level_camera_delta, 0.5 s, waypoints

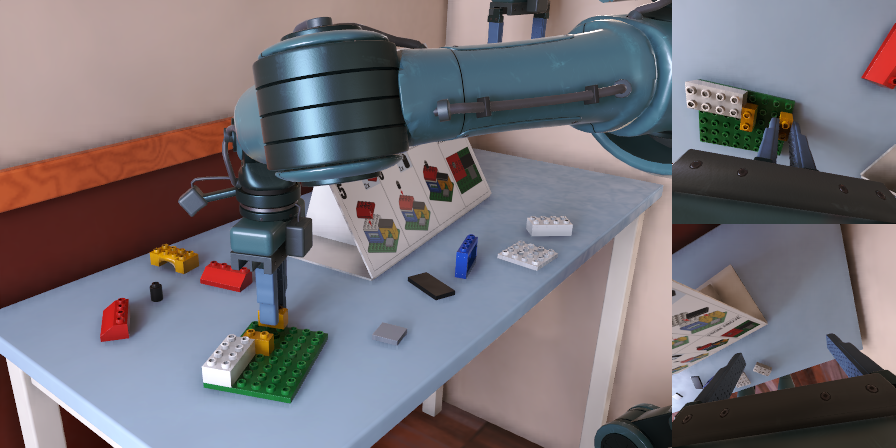R 320 168 1215, 0 100 -1, 77 1 64, 110. L -74 380 680, 0 100 1, 28 0 96, 14. Base. Camera 414, 0 37 93, 100 0 0

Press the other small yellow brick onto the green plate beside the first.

R500500500 L500511500500500500486 B500500500
